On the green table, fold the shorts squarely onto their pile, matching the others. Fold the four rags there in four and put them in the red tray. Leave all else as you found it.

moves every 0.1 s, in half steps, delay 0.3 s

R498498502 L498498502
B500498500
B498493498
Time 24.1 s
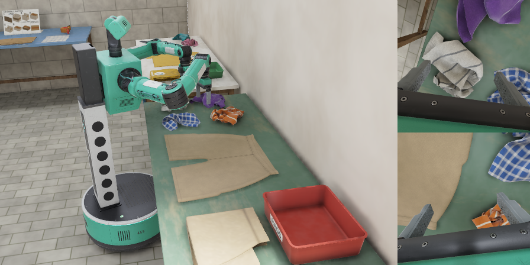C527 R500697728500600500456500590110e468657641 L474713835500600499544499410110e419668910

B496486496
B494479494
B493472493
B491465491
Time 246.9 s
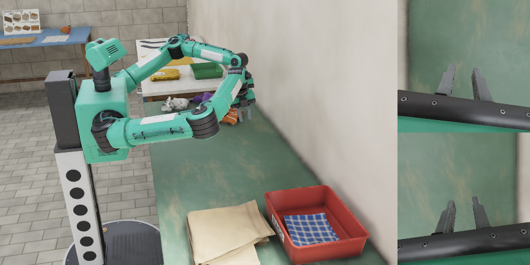C527 R545685645519597512597479515028e496645559 L549687687511597481401509485029e463628753

B499567500
B499565500
B498561500
B498558500
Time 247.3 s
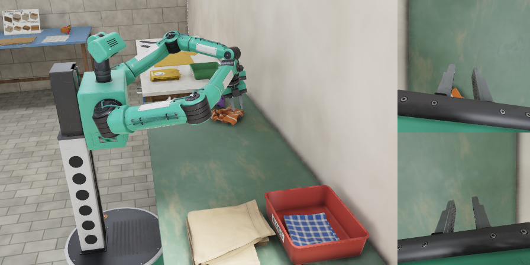C527 R539685675519597512597479515028e490645588 L543687716512597481402509485029e458628782

B499554500
B499550500
B499545500
B499541500
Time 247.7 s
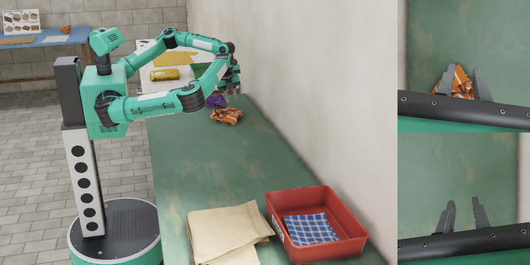C527 R534685700519597512597479515028e486645612 L538687741511597481401509485029e453628807

B499536500
B499532500
B499526500
B500521500
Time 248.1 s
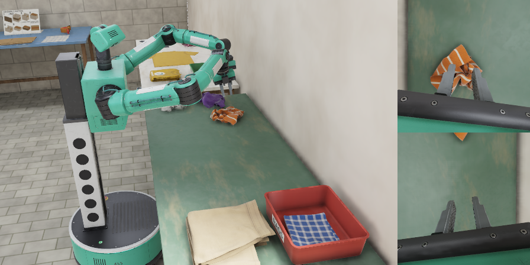C527 R530685720519597512597479515028e482645629 L534687761511597481401509485029e450628824

B500516500
B500511500
hold
hold
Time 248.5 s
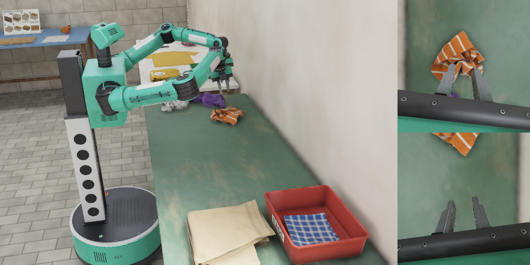C527 R529685729519597512597479515028e481645639 L533687770512597481402509485029e448628833

hold
hold
hold
hold
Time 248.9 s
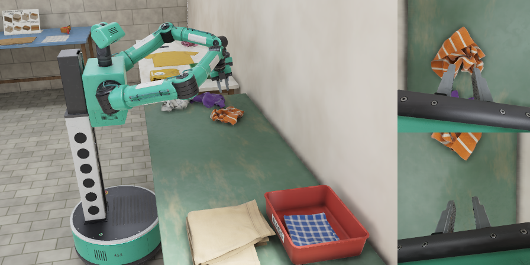C527 R528685730519597512597479515028e480645640 L532687771511597481401509485029e448628834

hold
hold
R496502500500500498500 L498500504500496500500
R494506501 L499502508502490502500
